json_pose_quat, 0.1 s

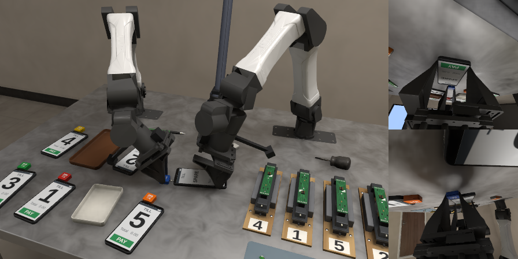R 406 -69 14, -9 66 -75, -99 -13 0, 25. L 364 80 13, 5 -35 -94, 99 15 0, 68. Camera 1019 185 549, -83 -22 -51, -26 97 0
{"right": {"position": [0.406, -0.069, 0.014], "rotation": [0.233, -0.703, 0.617, 0.266], "gripper": 0.025}, "left": {"position": [0.364, 0.080, 0.013], "rotation": [0.135, 0.643, 0.745, -0.117], "gripper": 0.068}}

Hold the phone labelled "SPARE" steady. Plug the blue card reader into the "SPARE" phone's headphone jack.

{"right": {"position": [0.406, -0.068, 0.014], "rotation": [0.232, -0.703, 0.618, 0.266], "gripper": 0.021}, "left": {"rotation": [0.136, 0.643, 0.745, -0.116], "gripper": 0.065}}
